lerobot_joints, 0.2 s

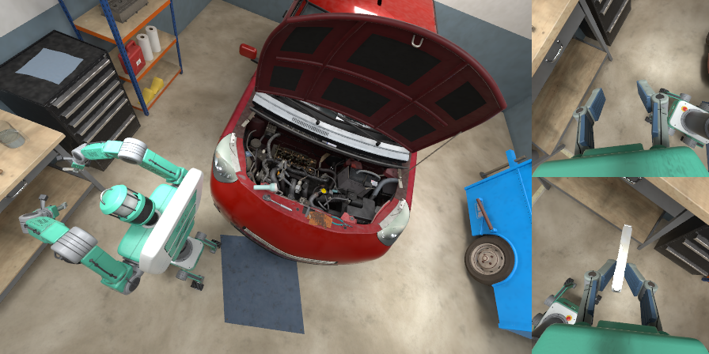R joints 156 -12 7 97 28 -26 150, 606 -130 310, 51 20 -84, 38 -93 0, 15. L joints 168 -10 6 110 59 -40 96, 515 93 350, 39 -50 -78, -79 -62 0, 50. Torso joints 241. Base. Camera -401 204 1633, -1 -49 -87, -93 -31 19
{"right_j1.pos": 155.9, "right_j2.pos": -11.6, "right_j3.pos": 7.2, "right_j4.pos": 97.3, "right_j5.pos": 27.9, "right_j6.pos": -26.2, "right_j7.pos": 149.7, "right_grip.pos": 13, "left_j1.pos": 167.6, "left_j2.pos": -10.3, "left_j3.pos": 6.0, "left_j4.pos": 110.2, "left_j5.pos": 59.3, "left_j6.pos": -39.5, "left_j7.pos": 96.4, "left_grip.pos": 43, "t1.pos": 240.6, "forward.pos": 0.0, "left.pos": 0.0, "turn_left.pos": 0.0}

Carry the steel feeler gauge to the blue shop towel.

{"right_j1.pos": 156.3, "right_j2.pos": -11.6, "right_j3.pos": 7.3, "right_j4.pos": 97.7, "right_j5.pos": 28.0, "right_j6.pos": -26.0, "right_j7.pos": 149.7, "right_grip.pos": 0, "left_j1.pos": 167.9, "left_j2.pos": -10.2, "left_j3.pos": 6.1, "left_j4.pos": 110.5, "left_j5.pos": 59.4, "left_j6.pos": -39.4, "left_j7.pos": 96.3, "left_grip.pos": 43, "t1.pos": 240.6, "forward.pos": 18.3, "left.pos": -3.2, "turn_left.pos": 0.0}
